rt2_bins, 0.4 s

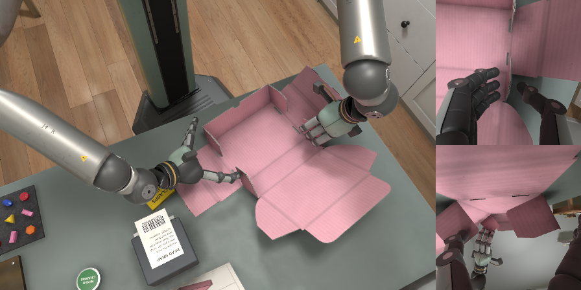R 500 -164 68, -1 89 -46, -100 -1 0, 126, tips 0 -75 142, 23 103 128, 0 103 128, -23 103 128. L 599 83 87, -29 -1 -96, -2 100 -1, 27, tips 0 23 145, 23 -23 146, 0 -22 146, -23 -20 147. Base. Camera 769 -356 835, -34 24 -91, 58 81 0

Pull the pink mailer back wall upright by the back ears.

0 128 128 128 128 128 128 0 128 128 128 128 128 128 128 128 128 128 128 128 125 127 117 128 128 128 227 128 124 128 128 132 128 128 132 128 128 133 128 128 128 128
